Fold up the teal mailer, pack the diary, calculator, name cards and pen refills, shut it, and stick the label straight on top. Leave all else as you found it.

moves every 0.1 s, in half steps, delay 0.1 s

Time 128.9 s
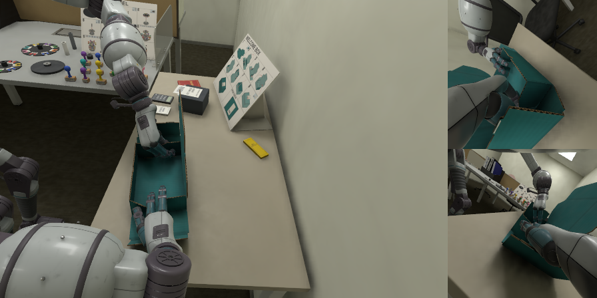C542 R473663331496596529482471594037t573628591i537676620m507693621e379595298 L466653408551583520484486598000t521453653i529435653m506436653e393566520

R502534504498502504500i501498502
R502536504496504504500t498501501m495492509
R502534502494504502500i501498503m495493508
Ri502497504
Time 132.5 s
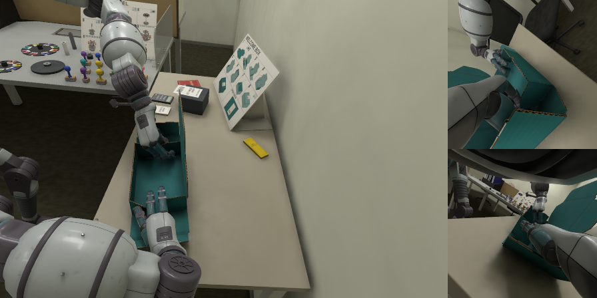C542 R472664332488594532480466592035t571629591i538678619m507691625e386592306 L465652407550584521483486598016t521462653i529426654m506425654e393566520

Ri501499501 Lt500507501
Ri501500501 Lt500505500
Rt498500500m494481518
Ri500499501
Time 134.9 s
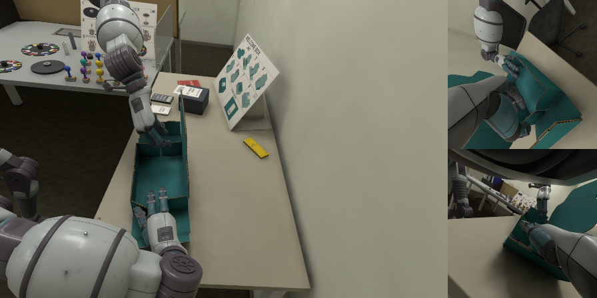C542 R472664332487594532480466592035t573628592i538678619m506689626e387591307 L463635407550584520483487598034t522469653i530415655m506415655e394557524

L490464510483482517500t499500500i499500500
L490472512479478519500t500501500i500499500m500498500
R500540498t501500500m496481519 L489474514479476519500i500499500m500499500
Rt499500500i500499501 L489474514479476519500t500502500i500498500m500498500
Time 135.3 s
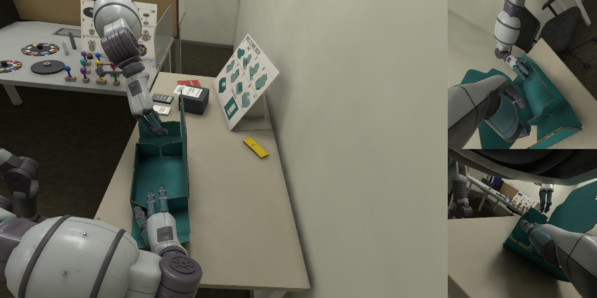C542 R472664332488594533480465592037t573628592i538678619m506693622e387591307 L459626409540591515472496596035t521470653i530414655m506414655e390555529

Rt498501500 L489472514479478519500t500501500i500499500m499500500
Rt496501500 L489472514477478519500t500503500i500498500m500497500
R500538496 L489472514477478519500m500498500
Rm495487513 L492482510484484513500
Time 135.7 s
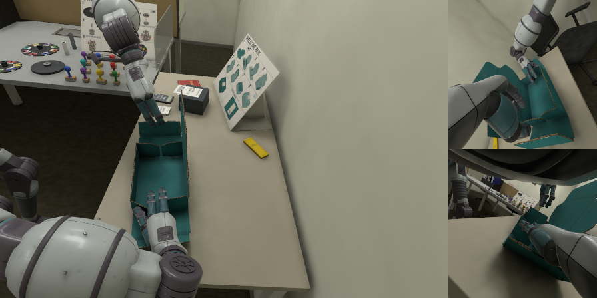C542 R472664332488594532480466592035t574627592i538677620m507688627e386591307 L454619412526596505456507590039t521472653i530412655m506412655e385556536

Rt498501500 L500496504494492506500
Rt497502500
Rt498501500m494487513 L508506496500500502500
Rt499500500i499500500m494487513 Le502492500
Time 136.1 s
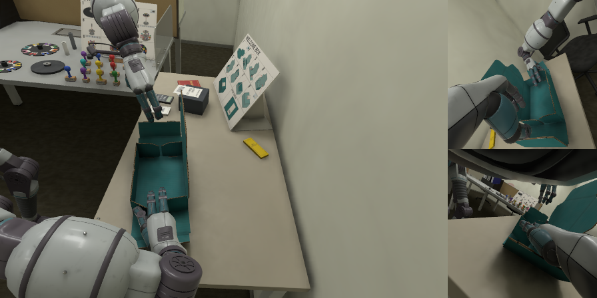C542 R472664332487594532480466592035t573628592i538677620m507688627e386591307 L452616413521598500449511585042t521473653i530411655m506411655e382557539

Rm494487513
hold
Rt498501500i501499500m494488513
Lt500502501i499496501m500502499
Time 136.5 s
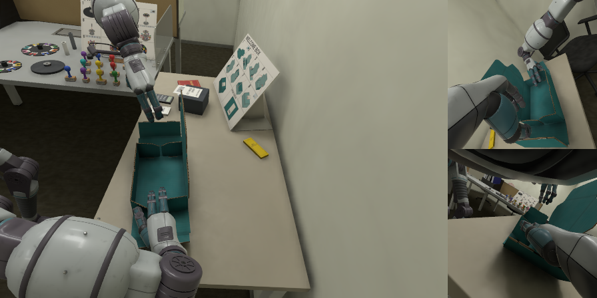C542 R472664332487594532480466592035t573628591i536677619m506689626e386591307 L452616413520598500449511586042t521473653i530411655m506411655e383556539

Lt500512502i498485502m500516489
Rt499500500i501498502 Lt501523502i495471501m501530469
Ri501499502 Lt500532499i493471499m502527454
Lt501525498i494476496m502517458
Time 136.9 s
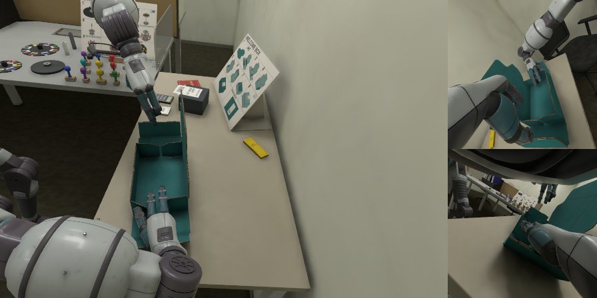C542 R472664332488594532480466592036t572628591i537676620m506692623e386591307 L452616413520598500449511586058t521491656i526388657m507436632e383556539

Rt498501501i501499502 Lt500517496m501506476
Ri501500501m495484517 Lt500508498m501503490
Ri501501500 Lm500501493
Rt499501500i501501499 Lm500499494
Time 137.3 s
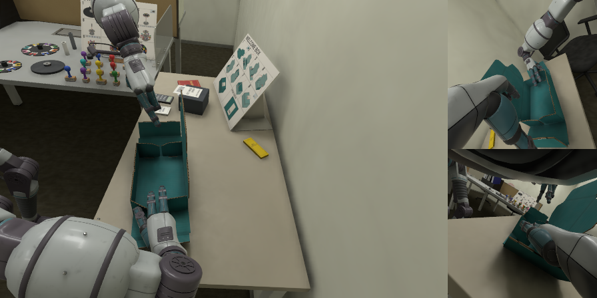C542 R472664332487594532480466592036t572628592i538677620m506692624e386591307 L452616413520598500449511586083t521513652i522373654m508446598e383556539

Ri501501498m494484517
Rt500500499i501500500
Rt498501500i501501499m494485515
Rt497502500i501500500m494485515
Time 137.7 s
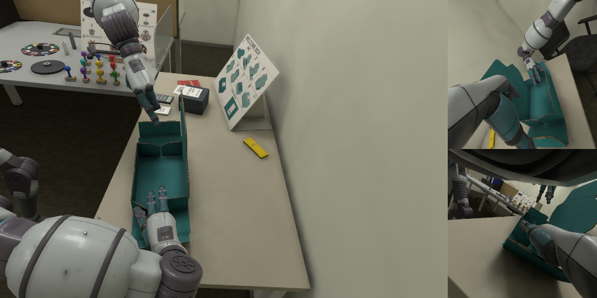C542 R472664332487594532480466592037t574627592i538678620m506691624e387591307 L452616413520598500449511586085t521514652i522373654m508445593e383556539

Ri501500499
Rt499500500i501500499m495484515
Rt499500500i501501498
Rt498501500i501499500
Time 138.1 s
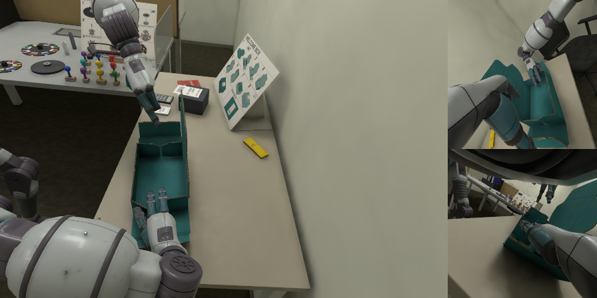C542 R472664332487594532480466592035t573628592i538678618m506688627e386591307 L452617413520598500449511586085t521514652i522373654m508445593e383556539

Rt497501500i500498501m495484515
hold
Ri500500499
Ri500502498
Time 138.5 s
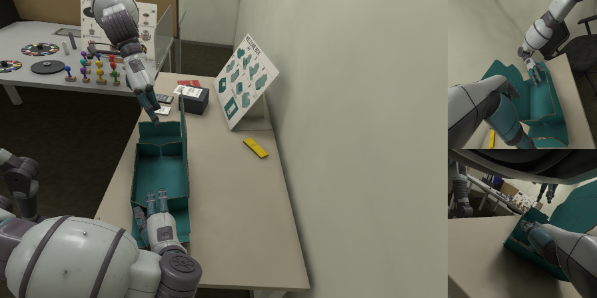C542 R472664332488594532480466592033t573628591i538677619m506686628e386591307 L452616413520598500449511586085t521514652i522373654m508445593e383556539

Rm495486514
Rt498501500i500502498m495486513
Rt497501500i500501500m495487513
Rt498501500i500500501m495487513
Ri500498503m495487513
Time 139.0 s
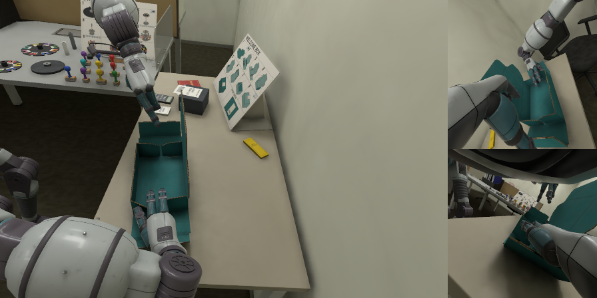C542 R472664332488594532480466592035t572628591i538680616m506687627e386591307 L452616413520598500449511586085t521514652i522373654m508445593e383556539

Ri500496505m495488513
Ri500496505
Ri500496505m495488513
Rt498500500
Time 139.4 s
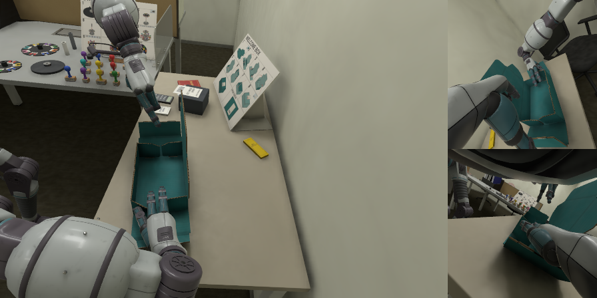C542 R472664332488594532480466592035t572628592i537677620m506691624e386591307 L452616413520598500449511586085t521514652i522373654m508445593e383556539

hold
hold
Rt497501500i501499501
Rt500500501m495485515
Rm495485516
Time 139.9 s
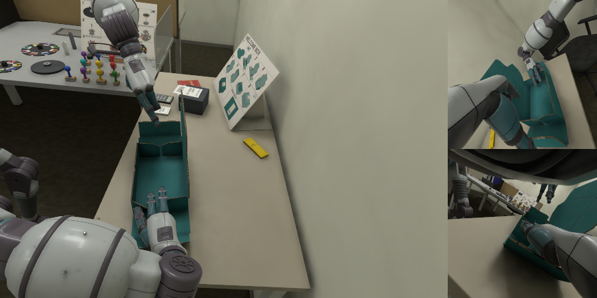C542 R472664332487594532480466592035t572628592i537676621m506691624e386591307 L452616413520598500449511586085t521514652i522373654m508445593e383556539

Rt497501500i501500501
Rt498501500i501500500
Rm494486515
Rt498501499i501495505m494487514
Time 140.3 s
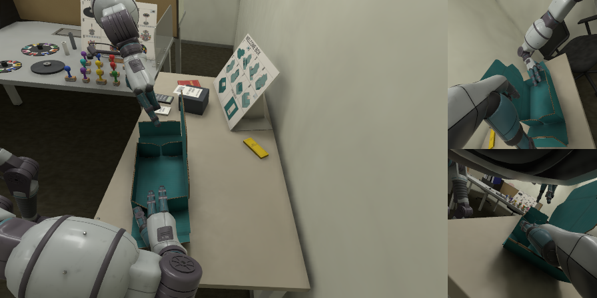C542 R472664332488594532480466592037t573628592i538678619m506691625e386591307 L452616413520598500449511586085t521514652i522373654m508445593e383556539

Rt498501499i501500499m494487513
Rt497502499
Rt496502499i502503495 Lt500495501i500501500
Ri502503495m494486514 L506508508498484498500t500494502i500502501
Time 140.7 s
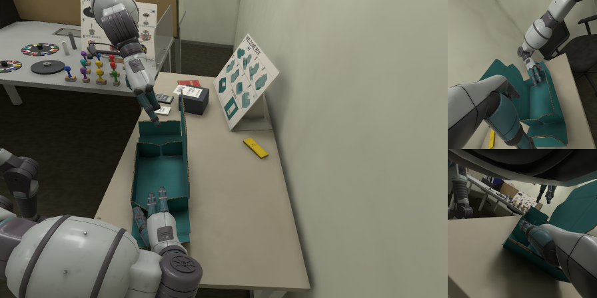C542 R472664332487594532480466592034t574627592i537675623m506689626e387591307 L452617413520598500449511586085t521514652i522373654m508445593e383556539

Rt495502500i502502495 L507510524494460494500t500490503i500506502m500500498
Ri502502495m494487513 L507514534490444492500t500496500i500502500m500501500
R500536498t495502500 L509514536490440490500t500496500i500504500m500500501
L511516536492440490500t500495499i500503499m500500501e478554501
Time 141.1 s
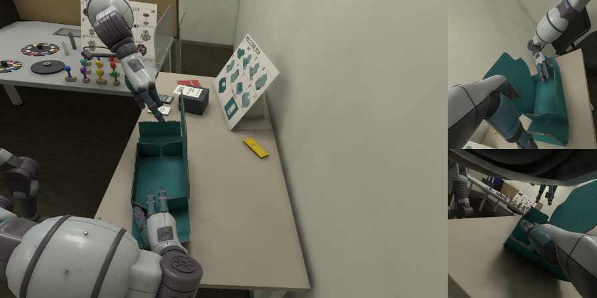C542 R472664332487594532480466592034t573628591i538677619m506689626e387591307 L453617417523597501432515571072t521505654i522379655m508445592e379562541

Ri501503495 L511514534492440490500t500497500i500504500e486550493
R502534496i501503495 L511514534492440490500t500495500i500506500e491550486
Ri500499502 L509514534492440490500t500496500i500506500e495550478
Rt500500501i499501501m495488513 L509516534492440490500t500493500i500507500e499548472
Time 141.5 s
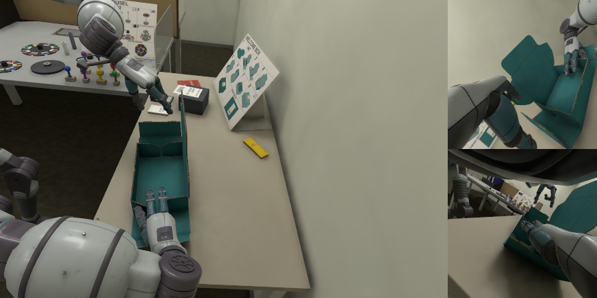C542 R472664332488594532480466592035t571629591i539680614m506689626e386592306 L454619425528596505410524536066t522501654i522384655m508445593e375572540

Rt501499500i499499503 L511516534492440490500t500491500i500508500e503546466
Rt501499500i499499502 L509520530494442490500t500490500i500510500e508548458
R502534498t500500501m495486514 L509526526496444492500t500490500i500504500e510546454
Rt497501500i500498504 L509534516498460494500t500498500i500504500
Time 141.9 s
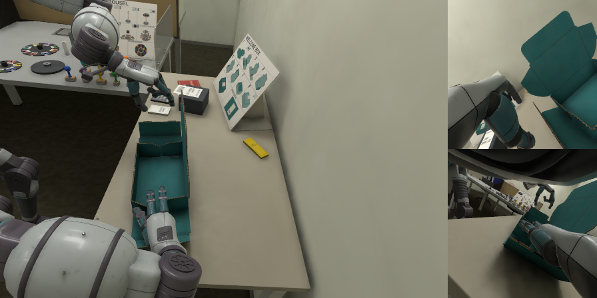C542 R472664332488594531480467592038t575627591i538680616m506691624e386592306 L455621432531595510405532496050t522491654i522395655m508445593e375582535

R502532498t498501500i500497504m496486514 L508542510t500498500i500504500
R500532498i500496506 L506550508t500498500
Ri500495507 L504556504t500494500i500505500m500500499
L506556500t500501500i499500500e492516496
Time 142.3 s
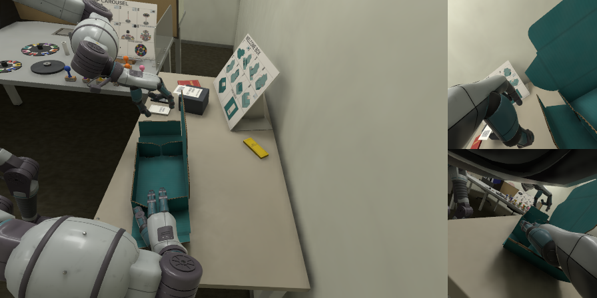C542 R472664332487594531480467592035t573628592i537679618m507688628e386592306 L455628435531594514408534479043t522486654i522400655m508445593e374588530

Rm495490511 L504558496t500500499m500500501e494514496
Rt498501500i501498502m494490510 L506556498i500499500m500500501
R500532498i502499501m494490511 L504556498t500499500
Ri502500499 L504540500
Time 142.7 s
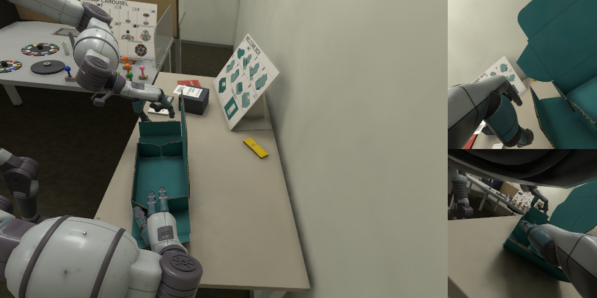C542 R472664332487594531480467592035t574628592i537676621m507689626e386592306 L455639435532594515408534479041t522484653i521400655m508445593e373592530

Ri501498501m494490511 L504522500
Ri501499501
Ri501500500m495487514 L504504498
Rt500500501m495486514
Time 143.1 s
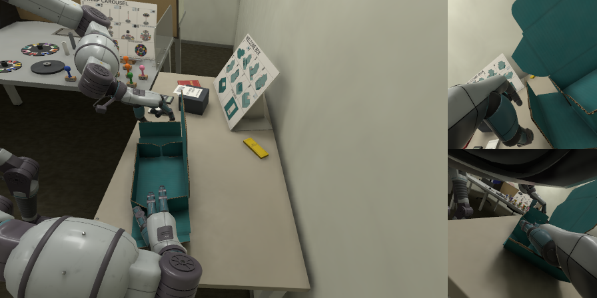C542 R472664332487594531480467592035t574628591i538675622m506692624e386592306 L455644435532594515408534479041t522484653i522400655m508445593e371594529

Ri501500499
Ri500501499
Rt497501500
Rt498501500i499500500m495489512 L504502500
